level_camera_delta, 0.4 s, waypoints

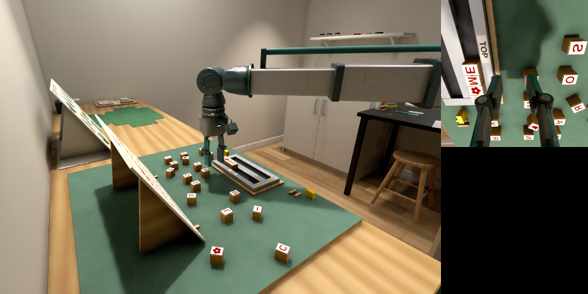R -20 297 633, 0 100 0, -83 0 -55, 32. Base. Camera 370, 0 38 93, 100 1 0

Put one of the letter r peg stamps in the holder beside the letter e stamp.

R475511492500500501500 B500500500
